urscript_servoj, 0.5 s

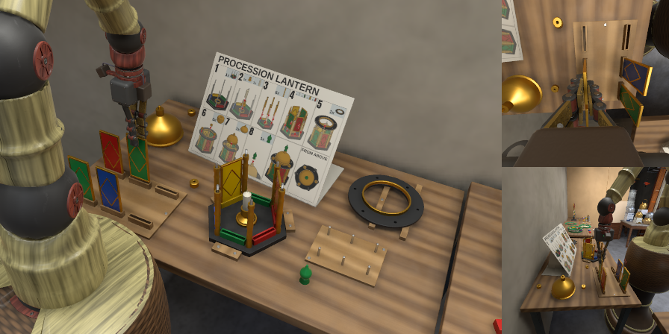R joints -29 5 36 104 2 36 108, 433 233 162, -4 0 -100, -98 -18 4, 5. Torso joints 244. Base. Camera -234 -559 929, 64 42 -65, 58 -81 4
servoj([-0.5113, 0.0898, 0.6316, 1.8141, 0.0316, 0.6363, 1.8794])
rq_move(246)
set_torso([0.244])
set_base([0.000, 0.000, 0.0000])

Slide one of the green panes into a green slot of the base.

servoj([-0.3361, -0.0063, 0.5318, 1.8105, 0.0167, 0.8336, 1.7185])
rq_move(255)
